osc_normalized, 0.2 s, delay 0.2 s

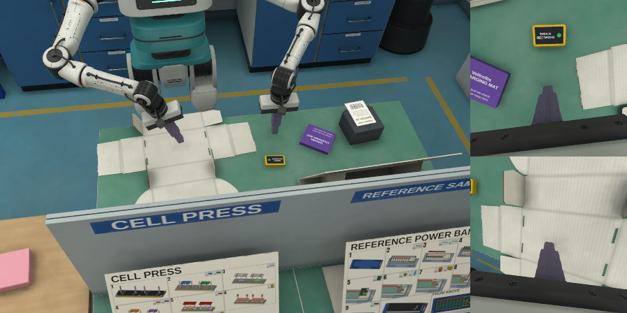R 476 -17 47, 0 34 -94, -1 -94 -34, 0. L 486 329 41, 0 0 -100, -4 -100 0, 0. Base. Camera 1465 -45 1272, -58 14 -81, 19 98 3

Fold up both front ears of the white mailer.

[0.003, -0.034, -0.082, 0.003, 0.001, 0.010, 1.00, -0.005, -0.004, 0.004, 0.000, 0.000, 0.000, 1.00, 0.000, 0.000, 0.000]
